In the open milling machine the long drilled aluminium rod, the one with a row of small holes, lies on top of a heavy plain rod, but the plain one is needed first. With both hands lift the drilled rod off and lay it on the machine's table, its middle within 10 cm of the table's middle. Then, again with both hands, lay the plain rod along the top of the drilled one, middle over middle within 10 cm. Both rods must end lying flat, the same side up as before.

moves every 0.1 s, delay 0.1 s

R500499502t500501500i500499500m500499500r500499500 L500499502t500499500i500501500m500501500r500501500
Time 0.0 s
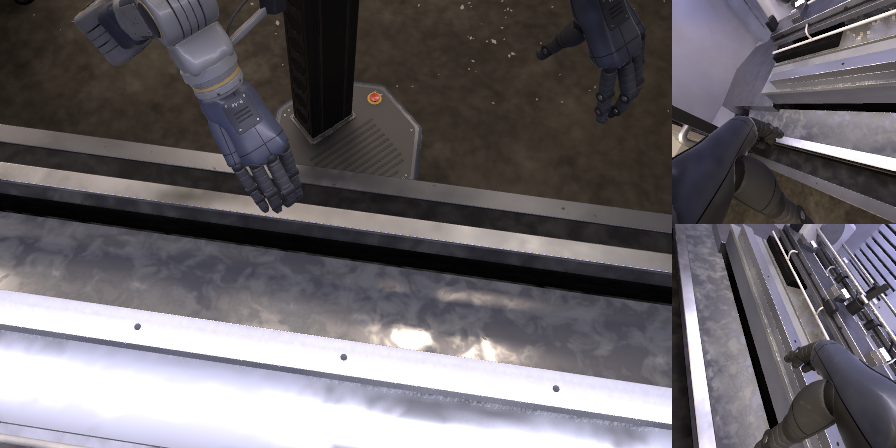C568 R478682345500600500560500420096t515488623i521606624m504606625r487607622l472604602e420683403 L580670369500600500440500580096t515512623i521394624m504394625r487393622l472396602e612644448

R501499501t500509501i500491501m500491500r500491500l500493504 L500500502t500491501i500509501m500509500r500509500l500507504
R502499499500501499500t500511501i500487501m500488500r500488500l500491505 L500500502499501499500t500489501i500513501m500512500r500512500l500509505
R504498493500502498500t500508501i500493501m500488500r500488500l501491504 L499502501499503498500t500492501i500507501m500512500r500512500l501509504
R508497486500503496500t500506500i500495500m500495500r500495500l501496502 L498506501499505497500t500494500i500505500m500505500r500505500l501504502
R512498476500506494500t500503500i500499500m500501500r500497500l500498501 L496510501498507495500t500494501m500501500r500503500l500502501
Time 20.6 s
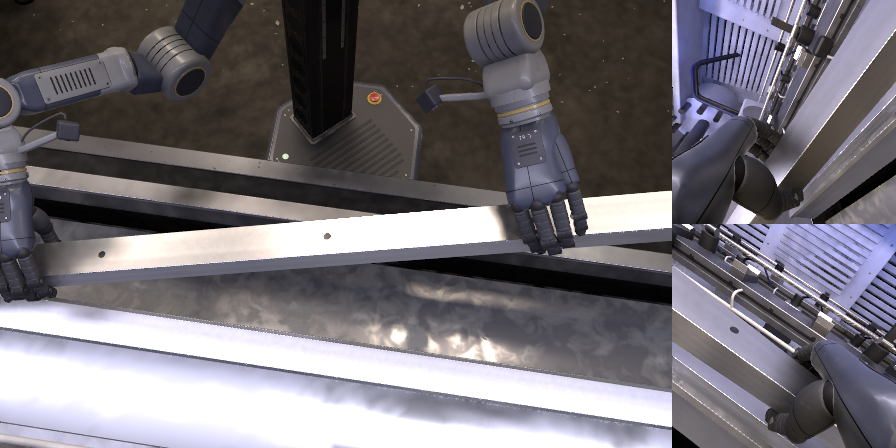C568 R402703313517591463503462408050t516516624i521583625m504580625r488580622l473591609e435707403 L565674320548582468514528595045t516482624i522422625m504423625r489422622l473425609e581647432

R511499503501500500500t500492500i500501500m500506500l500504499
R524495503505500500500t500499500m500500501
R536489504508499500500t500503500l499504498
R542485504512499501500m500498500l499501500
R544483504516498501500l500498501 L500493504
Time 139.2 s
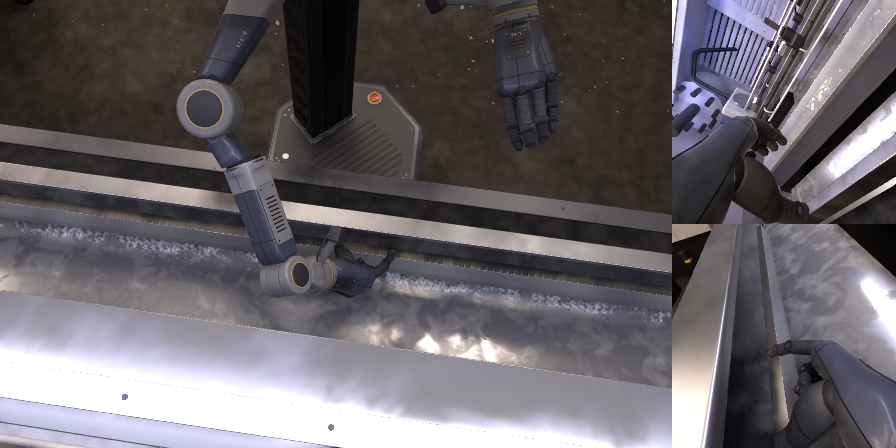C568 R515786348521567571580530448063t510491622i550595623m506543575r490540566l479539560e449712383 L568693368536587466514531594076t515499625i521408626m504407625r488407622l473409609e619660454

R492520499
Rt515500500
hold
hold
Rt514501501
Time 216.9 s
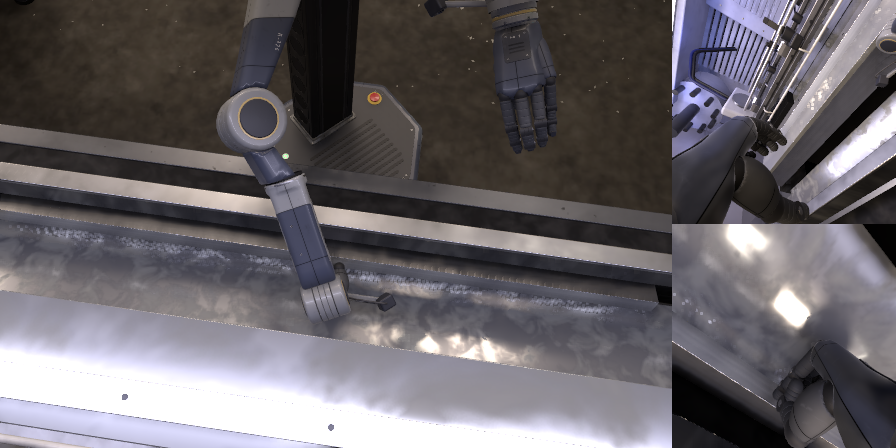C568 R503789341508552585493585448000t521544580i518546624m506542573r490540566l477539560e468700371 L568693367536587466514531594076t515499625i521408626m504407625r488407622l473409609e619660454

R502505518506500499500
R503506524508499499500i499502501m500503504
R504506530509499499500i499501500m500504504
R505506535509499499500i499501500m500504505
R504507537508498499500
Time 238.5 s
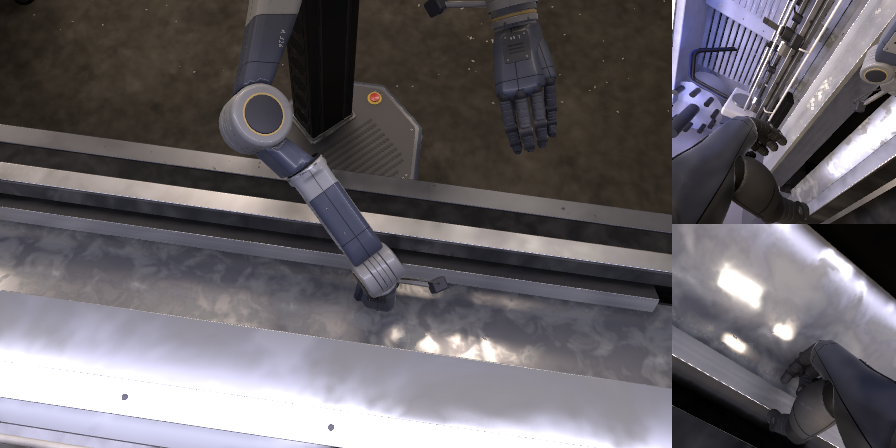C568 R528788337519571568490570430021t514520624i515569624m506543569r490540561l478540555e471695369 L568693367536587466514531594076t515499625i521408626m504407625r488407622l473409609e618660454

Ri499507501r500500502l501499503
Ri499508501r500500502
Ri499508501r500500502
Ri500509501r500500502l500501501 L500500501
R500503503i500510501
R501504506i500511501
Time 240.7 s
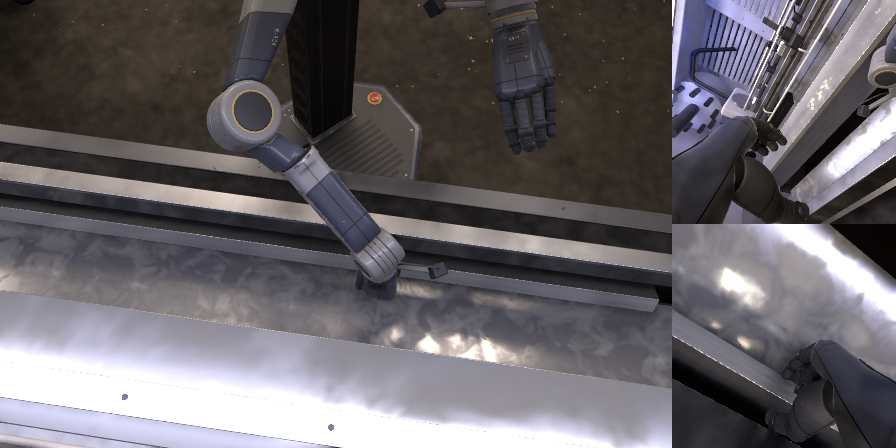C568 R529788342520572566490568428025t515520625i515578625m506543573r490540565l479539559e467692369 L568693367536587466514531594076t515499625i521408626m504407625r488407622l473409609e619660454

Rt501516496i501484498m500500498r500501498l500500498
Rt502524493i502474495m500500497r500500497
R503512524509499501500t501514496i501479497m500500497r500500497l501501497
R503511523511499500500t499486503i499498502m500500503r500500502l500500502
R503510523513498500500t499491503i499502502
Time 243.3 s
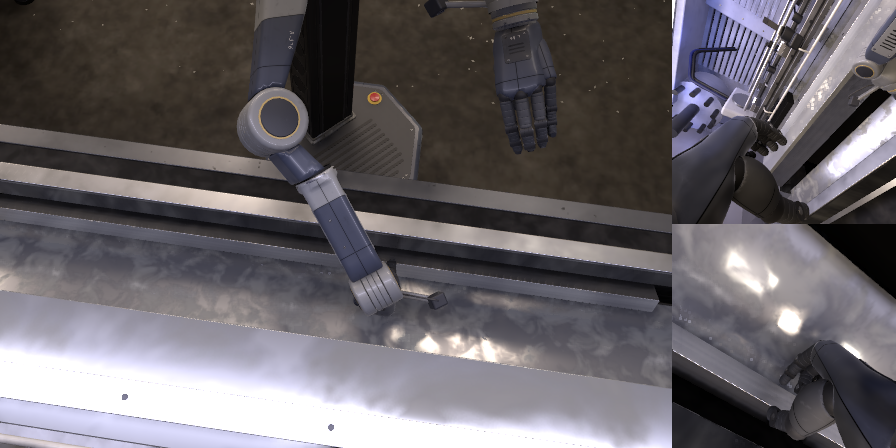C568 R528785335520562576491579439018t515524624i515570626m507544574r490540566l478540559e477697370 L568693367536587466514531594076t515499625i521408626m504407625r488407622l473409609e618660454

R498499502t500505500i500494500
R488501497501499500500
R478502494502498501500t500505500i500494500
R473499499502498501500t500504500i500494500e494499500
R469496506503498501500t500504500i501494500e483494500
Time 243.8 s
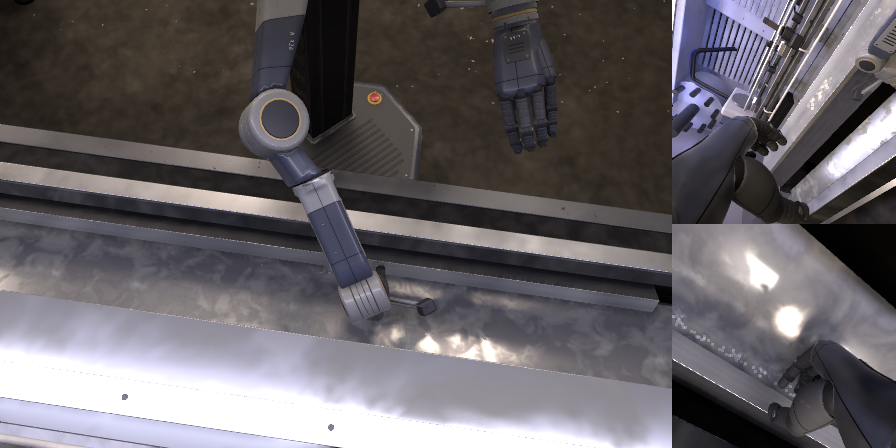C568 R520785334517560578492580441009t515529624i515563626m507543574r490540566l478540559e475698370 L568693367536587466514531594076t515499625i521408626m504407625r488407622l473409609e619660454

R467495509503498501500t500504500i501494500
R469496511504499501500t500504500i501494500
R476497511504498501500t500504500i501494500
R484499511503498501500t500504500i501494500
R491499510502499500500t499504500i500495499
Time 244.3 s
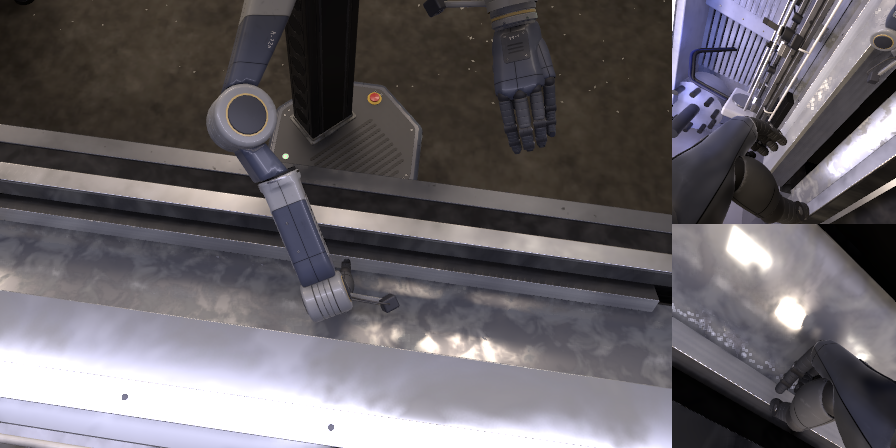C568 R505784339514555583492584446000t515535624i517554626m507543574r490540566l478540559e464696371 L568693367536587466514531594076t515499625i521408626m504407625r488407622l473409609e619660454

R495499508502500500500t500505500
R498499505t500505500
Rt500505500
Rt500502500
Rt501512495i502487495m500500498r500500498l501500499
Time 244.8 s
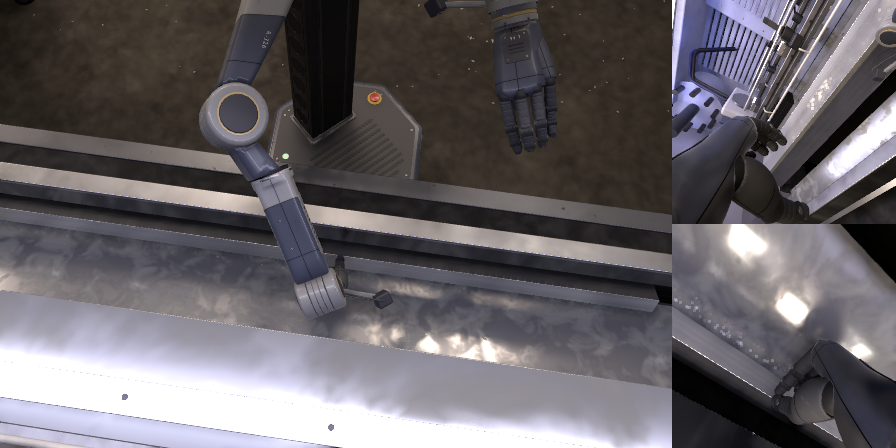C568 R504784340514553584492585447000t515540625i516552626m507543574r490540566l478540559e463696371 L568693367536587466514531594076t515499625i521408626m504407625r488407622l473409609e619660454

Rt501505498i501494498m500500497r500500497l501500497
Rm500500497r500500497
R500498501499500500500m500500497r500500497
R499495499496500500500t501504499i501496499m500500497r500500497l500501498
R499491497493500501500m500500497r500501498
R499486496489500502500
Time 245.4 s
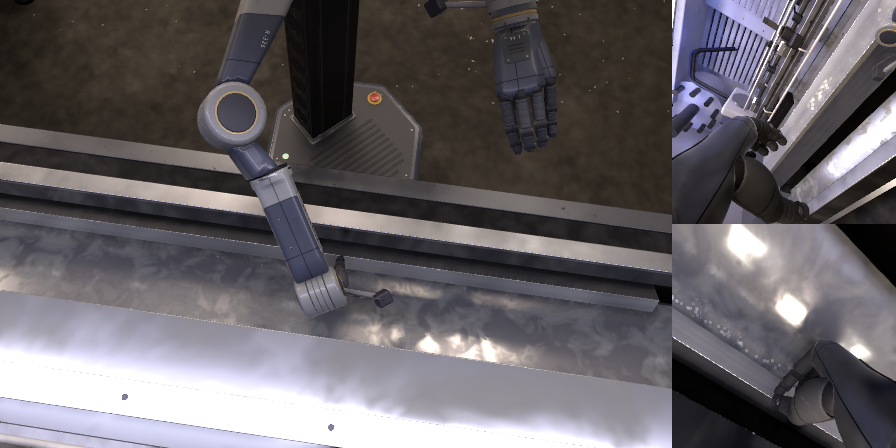C568 R503783339514557581492582444000t515540624i517551625m507544570r490540562l479540556e460694372 L568693367536587466514531594076t515499625i521408626m504407625r488407622l473409609e619660454

R499483495486500502500r500501499e482476500
R499482494486500502500e485474501
R499482494486500502500
R499482494485500502500
R499482494485500503500t500504499
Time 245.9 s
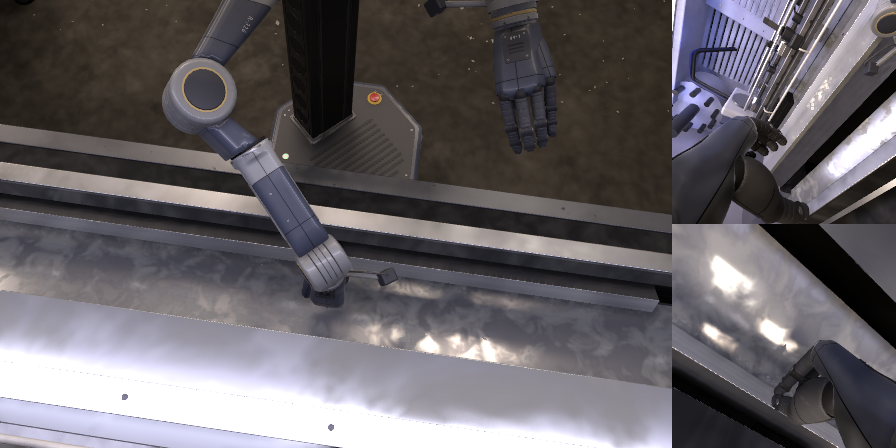C568 R503775335511576564489565425000t515540624i517551626m507543568r490541561l479541555e450680373 L568693367536587466514531594076t515499625i521408626m504407625r488407622l473409609e619660454

R499482494485500502500i500497499
R499484494486500502500t500503498
R499487496489500502500
R500490498493500501500e500487501
R500495499496500500500i501497499
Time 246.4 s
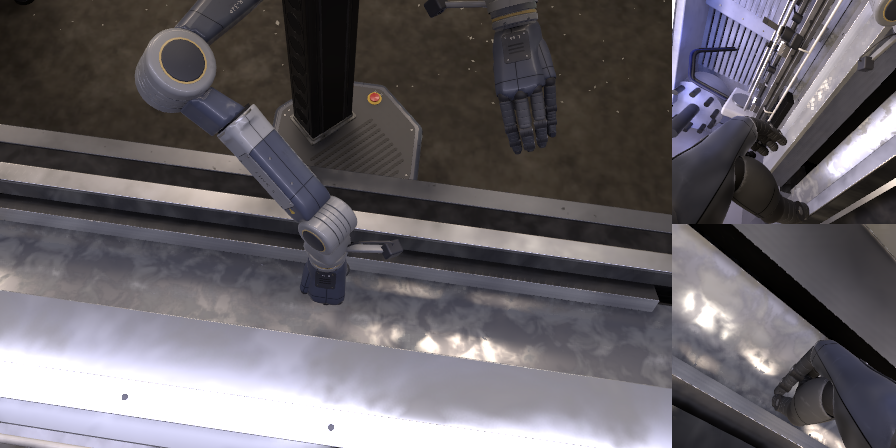C568 R502767331507590543487544411000t515539624i517551625m507543568r490541561l479541555e447669375 L568693367536587466514531594076t515499625i521408626m504407625r488407622l473409609e619660454

hold
hold
R500499502
hold
Rt501504499i500500499
Rt513506499i499512503m500499507r500500501
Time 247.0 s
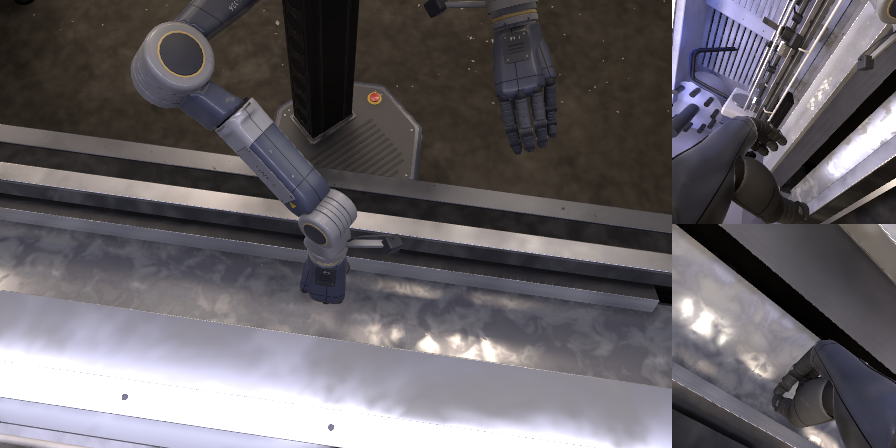C568 R502766330508591541487542410000t515539624i517551625m507543568r490541561l479541555e446669375 L568693367536587466514531594076t515499625i521408626m504407625r488407622l473409609e619660454

Rt536521490i499547501m498507534r499498519l502496505
Rt546535476i504575486m497549556r496522552l498504531
Rt535546463i506576471m497603532r491574553l489537549
Rt508548457i509548473m498598504r492603518l477577529
Rt497532469i507520484m502561481r495584487l481578501
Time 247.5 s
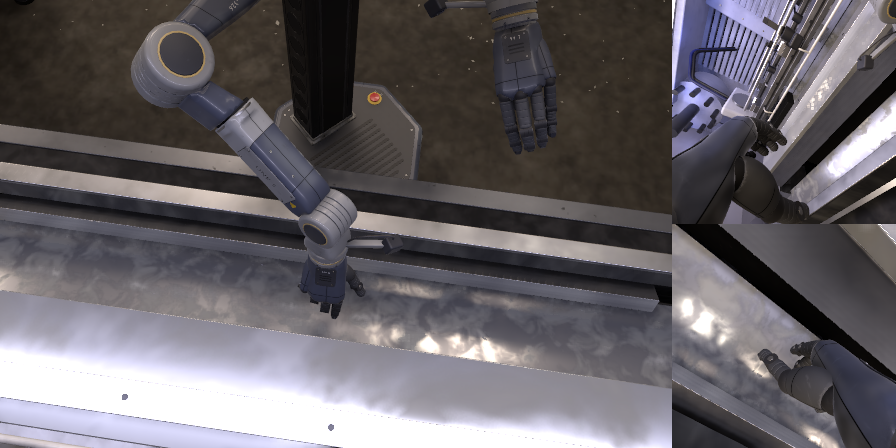C568 R502767330508591541487542410032t566587589i522636606m503631620r483604620l465570605e447669375 L568693367536587466514531594076t515499625i521408626m504407625r488407622l473409609e619660454

Rt499513483i504504496l493547486
Rt498500501i498488510m501493505r501506495l500514489
Rt498484511i491458525m500453518r501478514l501493504
Rt486471515i492427525m500410499r505425515l508456514
Rt474459508i495427513m502412466r507404479l516426493
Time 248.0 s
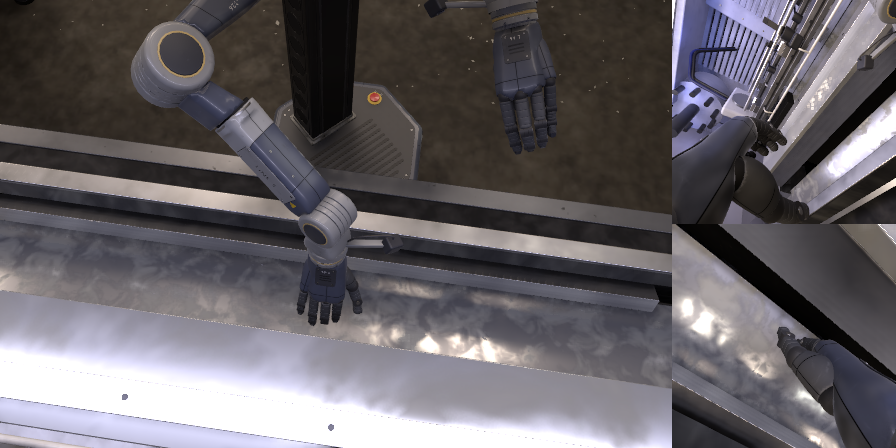C568 R502766330508591541487542410000t556588585i518603625m503600625r484615616l461606598e446669375 L568693367536587466514531594076t515499625i521408626m504407625r488407622l473409609e619660454

Rt467459497i500446500m503444449r506426452l516432468
Rt475471495i500475496r503469451l518466457
Rt485483494i500490497l508494476
Rt494494498i500496499r500500497l500500492
R500500501t498498498i501496499r500500499l500500497
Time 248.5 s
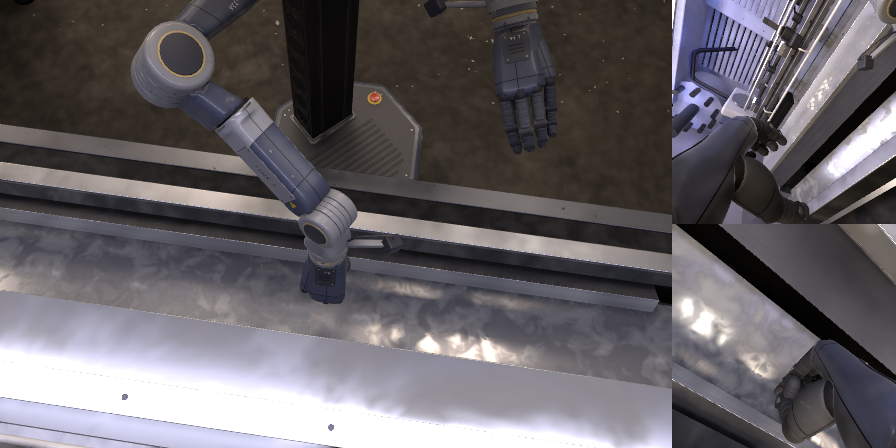C568 R502766330508591541487542410000t522546582i517549625m506544574r490540567l478539563e447669375 L568693367536587466514531594076t515499625i521408626m504407625r488407622l473409609e619660454

R500503503502500500500t499498499l500500497
R501508505505500500500i500499500
R501516508510499499500t499499499
R501523510514499499500
R501525511515499499500
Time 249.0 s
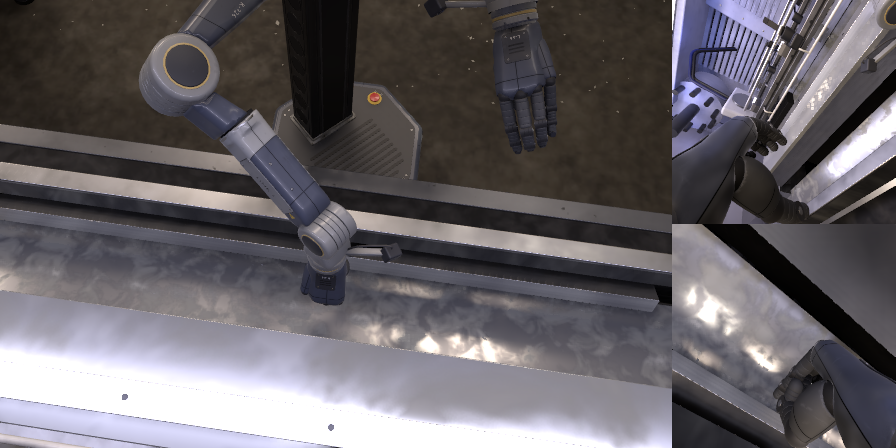C568 R502773333508584554488555417000t521544580i517547624m506544574r490541567l478539560e449677373 L568693367536587466514531594076t515499625i521408626m504407625r488407622l473409609e619660454

R501523511516499499500
R501521511516499499500e520527495
R501519510516499499500e525524495
R501516509515499499500e527526496
R501513508514499499500
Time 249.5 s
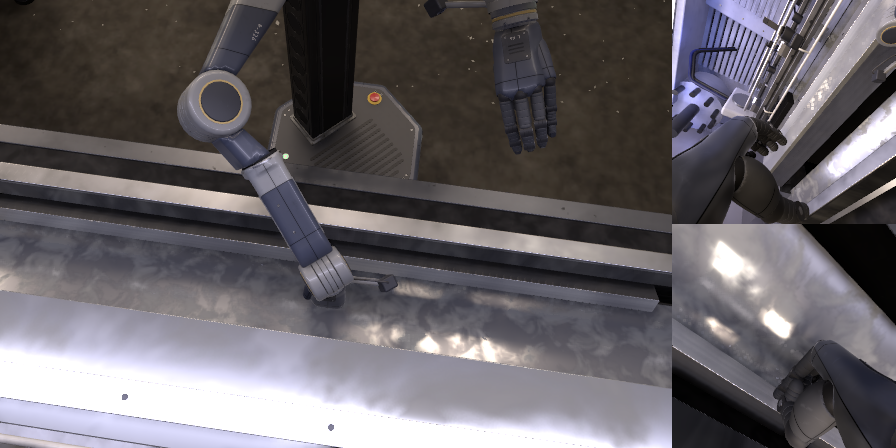C568 R503784339508563577491578438000t521544580i517547624m506544574r490541567l478539560e459692371 L568693367536587466514531594076t515499625i521408626m504407625r488407622l473409609e619660454

R501509506510499499500
R501504504506500499500
hold
hold
hold
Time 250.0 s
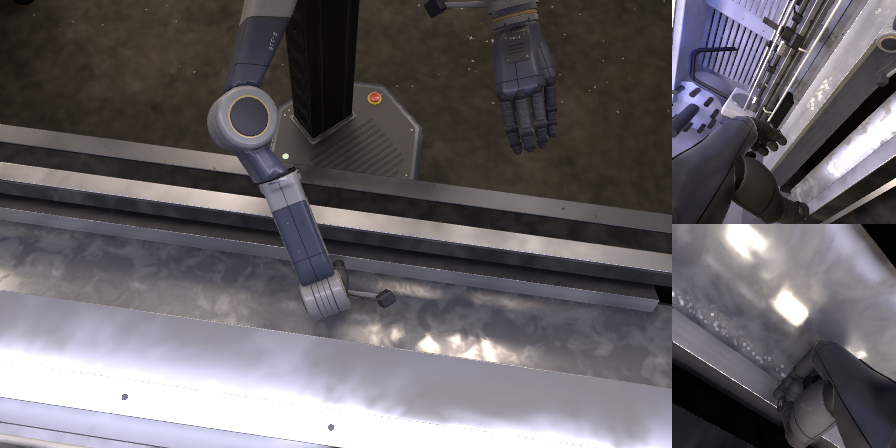C568 R503787341509554584493584447000t521544580i517547624m506544574r490541567l478539560e466697371 L568693367536587466514531594076t515499625i521408626m504407625r488407622l473409609e619660454

hold
R500499501
R499499501
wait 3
R501500505501499500500
R501501508502499500500
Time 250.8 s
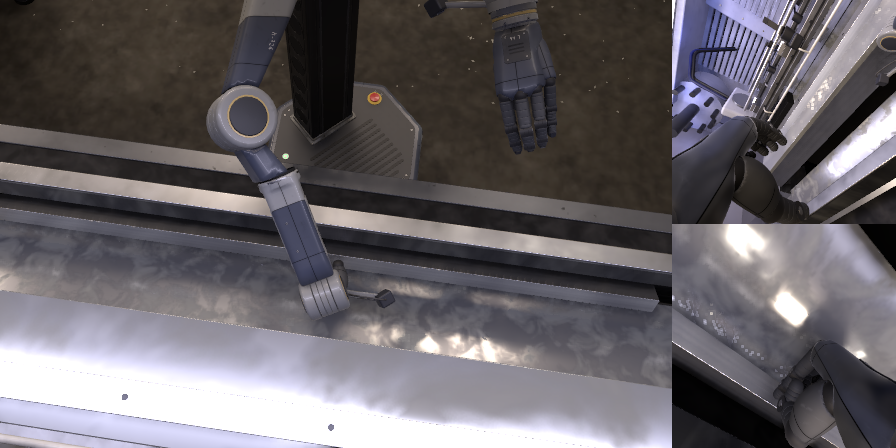C568 R503787341508553584493585447000t521544580i517547624m506544574r490541567l478539560e466698371 L568693367536587466514531594076t515499625i521408626m504407625r488407622l473409609e619660454

R502501511503500500500
R502502514504501500500
R503504520506500499500
R504505527507499499500
R506506534508498499500
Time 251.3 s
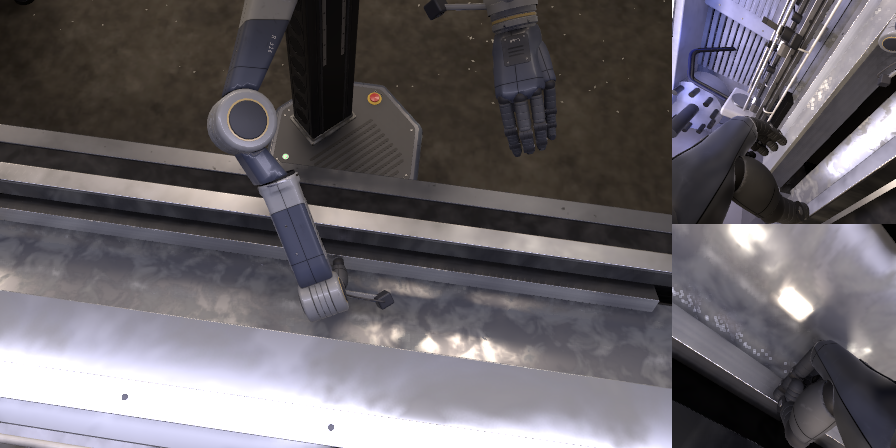C568 R503787342511549586493587451000t521544580i517547624m506544574r490541567l478539560e465698372 L568694366536587466514531594076t515499625i521408626m504407625r488407622l473409609e619660454

R507506539509498499500i500502501
R507505542509497499500i500501500
R507503544
R508503546508496500500i500499500
R508504547509496500500i501495499
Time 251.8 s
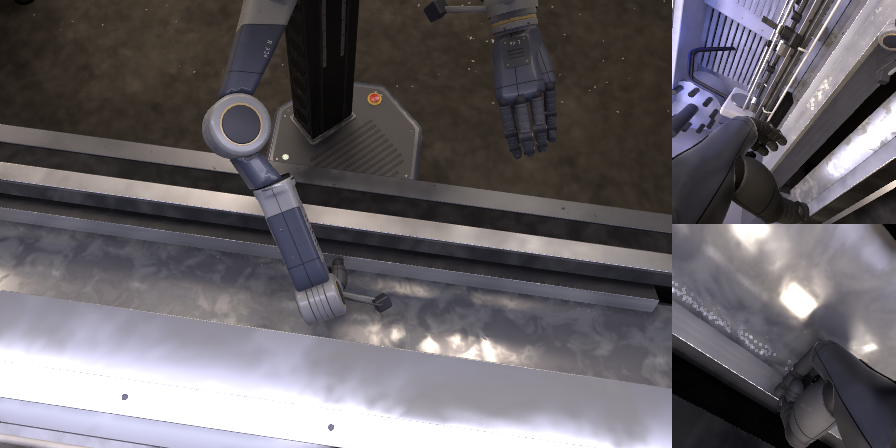C568 R503786343512547587493588453000t521544580i516555626m506544574r490541567l478539560e463697372 L568694366536587466514531594076t515499625i521408626m504407625r488407622l473409609e619660455

R500496506499500500500i501492498
Ri501492498
Ri500495498 L501498504
Ri500499500
hold
